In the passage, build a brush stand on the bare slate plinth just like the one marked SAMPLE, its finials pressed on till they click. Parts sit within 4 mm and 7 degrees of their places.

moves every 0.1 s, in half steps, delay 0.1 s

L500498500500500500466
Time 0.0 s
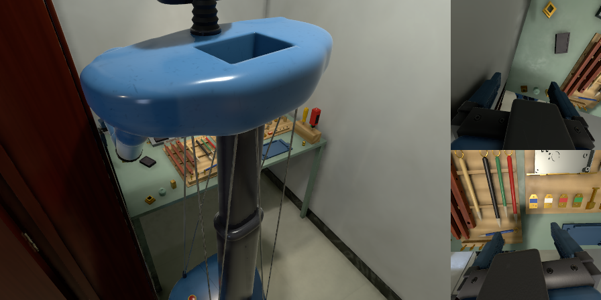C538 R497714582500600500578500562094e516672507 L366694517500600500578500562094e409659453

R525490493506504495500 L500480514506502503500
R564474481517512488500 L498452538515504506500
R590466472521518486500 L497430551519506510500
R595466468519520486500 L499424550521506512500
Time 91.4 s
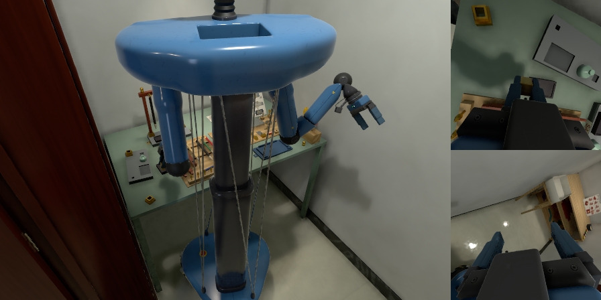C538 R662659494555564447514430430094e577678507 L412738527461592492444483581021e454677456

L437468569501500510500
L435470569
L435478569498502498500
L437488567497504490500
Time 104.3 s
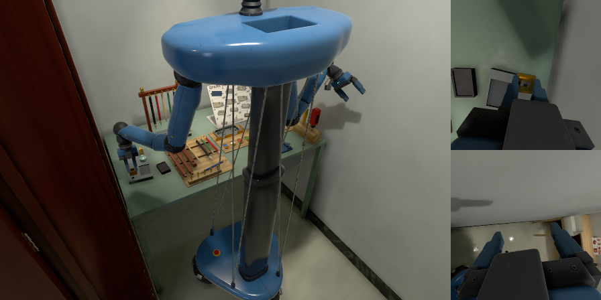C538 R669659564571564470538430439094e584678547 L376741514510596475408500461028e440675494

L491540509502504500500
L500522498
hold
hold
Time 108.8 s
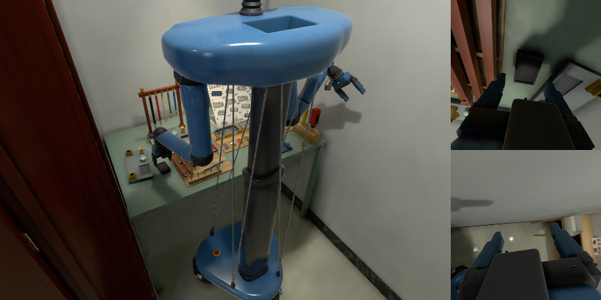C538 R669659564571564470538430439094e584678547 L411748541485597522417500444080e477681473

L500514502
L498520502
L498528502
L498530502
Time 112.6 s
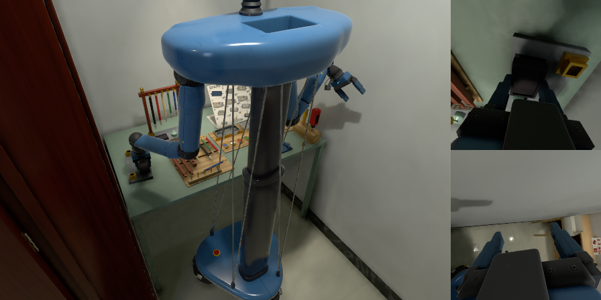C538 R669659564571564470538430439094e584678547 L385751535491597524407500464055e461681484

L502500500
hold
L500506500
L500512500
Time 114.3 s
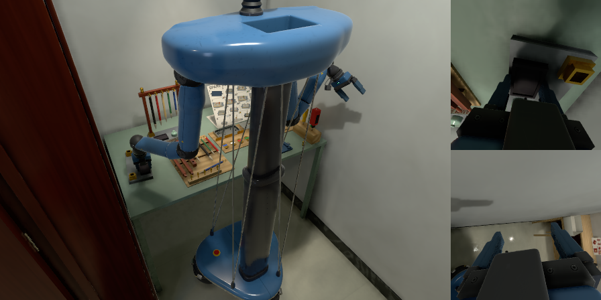C538 R669659564571564470538430439094e584678547 L385755535491597524407500464055e460681484

hold
hold
L500502500
L500494498
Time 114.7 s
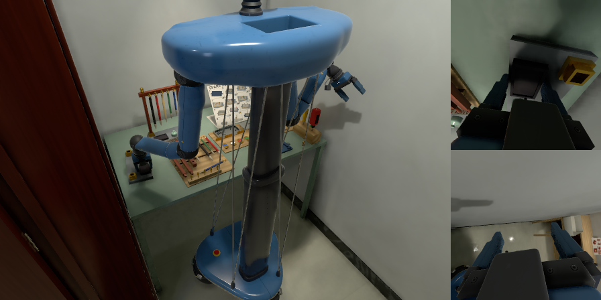C538 R669659564571564470538430439094e584678547 L385755535491597524407500464065e460681484

L502482498
L504468496
L502456496
L504448498498508500500
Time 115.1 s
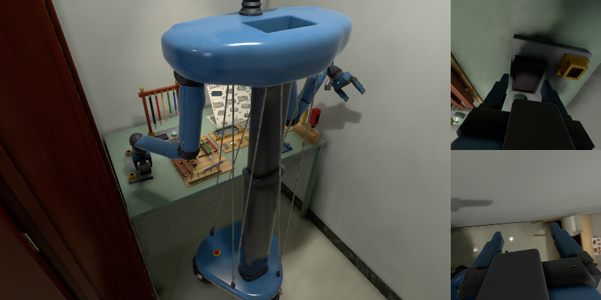C538 R669659564571564470538430439094e584678547 L386749534491597524407500464065e462681483

L512446501496522498500
L517454506496532496500
L517468512495534494500
L516480514495536494500
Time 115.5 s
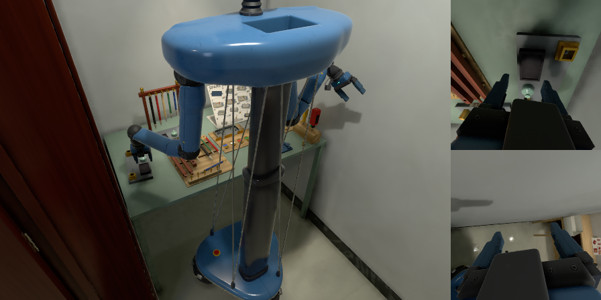C538 R669659564571564470538430439094e584678547 L389739535497597522401501484065e461681484

L516488514498538496500
L515492512500538496500
L515492512500536496500
L515494512502536496500
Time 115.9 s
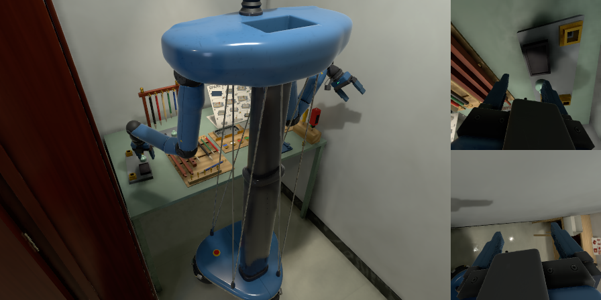C538 R669659564571564470538430439094e584678547 L393737538506598521401504513065e458681486

L515498512501536494500
L513500513502536496500
L511500513504536496500
L513502511504536496500
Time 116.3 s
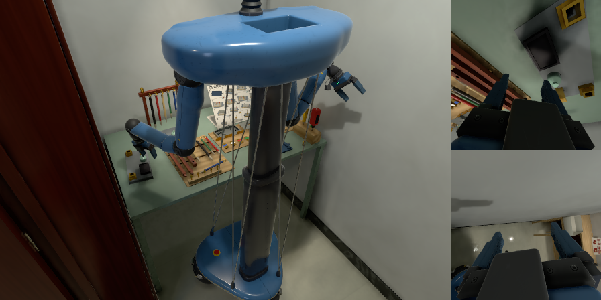C538 R669659564571564470538430439094e584678547 L395736541514597519407506537065e456680487

L513504511504536496500
L511504513506536495500
L513506511506536497500
L513508511506536497500
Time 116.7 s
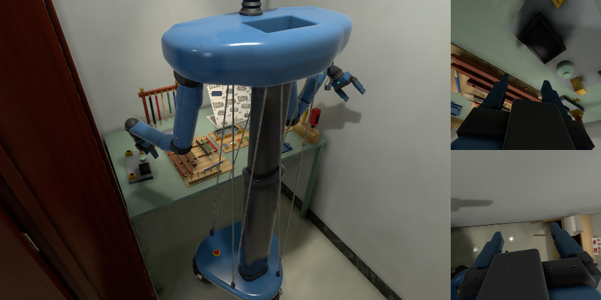C538 R669659564571564470538430439094e584678547 L399738543523596517424507564065e452679490

L511510511508536497500
L511510511508536499500
L513510511506536499500
L513510511504536500500
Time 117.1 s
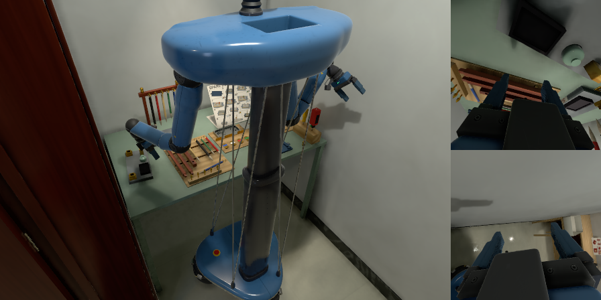C538 R669659564571564470538430439094e584678547 L401740546529595515445504583065e450678492

L513510509504536500500
L515510508506536501500
L515510508506536501500
L515508508504536502500
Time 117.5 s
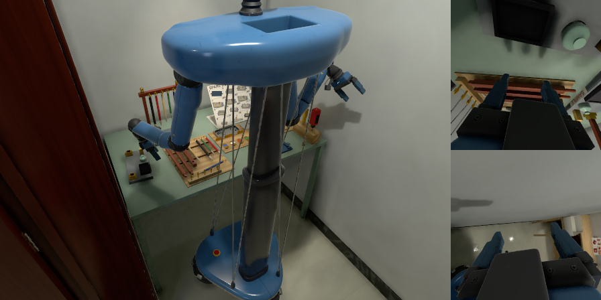C538 R669659564571564470538430439094e584678547 L404742548532594510467501594065e449678494

L517508508502536504500
L517506508502536504500
L517504508502536502500
L517504506502536502500
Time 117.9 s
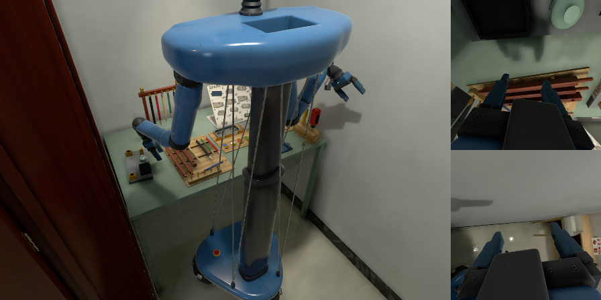C538 R669659564571564470538430439094e584678547 L408744550531595503498498600065e450677496

L519504506502538504500
L521502506502538504500
L521500506500536502500
L521498506500536502500
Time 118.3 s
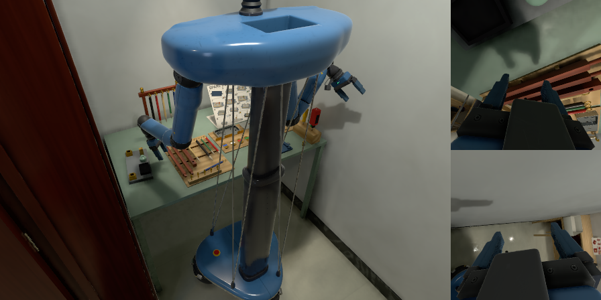C538 R669659564571564470538430439094e584678547 L413745551529596495527497596065e451677498

L519498504500536504500
L521498504500536504500
L523498504500536502500
L523496504500536502500
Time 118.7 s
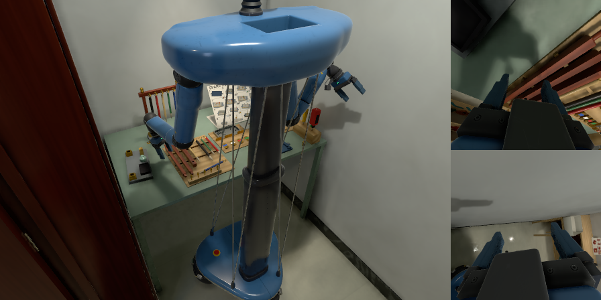C538 R669659564571564470538430439094e584678547 L417744552525596489550498587065e453678498

L522496502500536502500
L522496502500538502500
L522494502500538502500
L524494501498536502500
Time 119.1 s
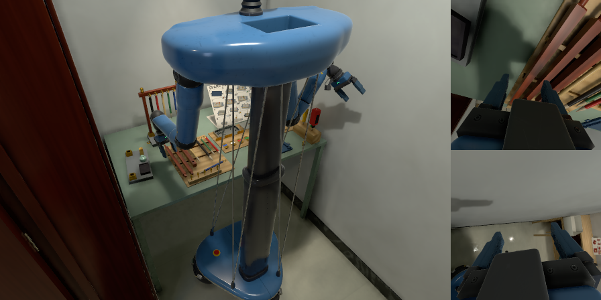C538 R669659564571564470538430439094e584678547 L422743553518597482575499566065e457679498

L524498501498536502500
L520506500498528500500
L510514497
L504516498500502500500
